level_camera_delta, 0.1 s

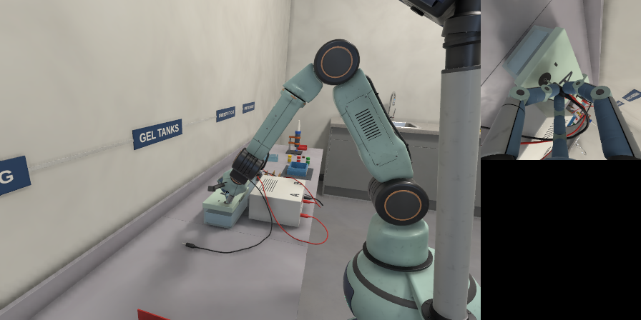R -35 401 920, -25 67 70, 6 -71 70, 9, tips 0 -11 143, 12 5 143, -13 4 144. Base. Camera 542, 1 29 96, 100 -3 0

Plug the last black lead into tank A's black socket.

R501507502500500501491t500500499i493499497m508498496 B500500500
